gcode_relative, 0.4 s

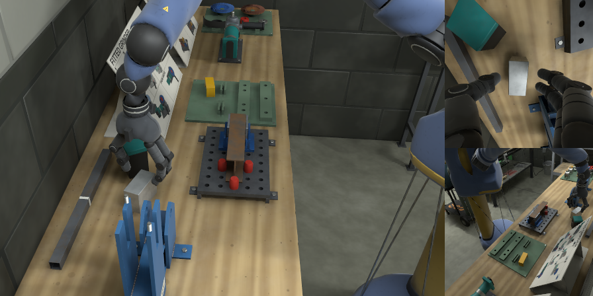R 760 -515 89, 0 0 -100, -57 82 0, 71, tips 0 -48 177, 15 46 178, -15 46 178. Camera 1110 359 868, -45 -66 -61, -84 54 3

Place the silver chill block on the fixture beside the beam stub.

G91 G1 X4.3 Y0.0 Z-24.1 A0.1 B0.1 C0.5 S59.6
M100 (thumb) 0.0 6.7 0.5
M100 (index) 0.0 -7.1 0.0
M100 (middle) 0.0 -6.9 0.1
